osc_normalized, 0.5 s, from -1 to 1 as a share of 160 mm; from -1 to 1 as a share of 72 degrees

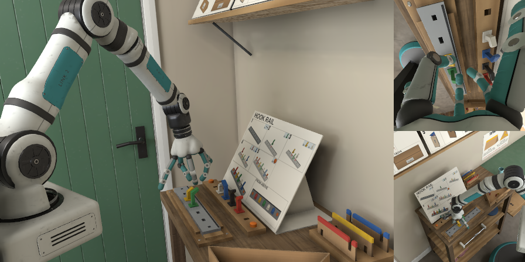R 616 50 98, 11 -12 -99, -12 -99 10, 34, tips 0 -25 147, 110 -36 131, 14 20 146, -14 20 147, -110 -36 131. Base. Camera -217 -756 548, 71 66 -24, 67 -74 -7

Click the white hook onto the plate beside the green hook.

[0.319, -0.104, 0.029, -0.037, 0.109, 0.381, 0.57, 0.000, 0.000, 0.000, 0.008, -0.003, -0.007, 0.000, 0.000, 0.000, 0.000, 0.000, 0.000, -0.006, -0.003, -0.006, 0.000, 0.000, 0.000]
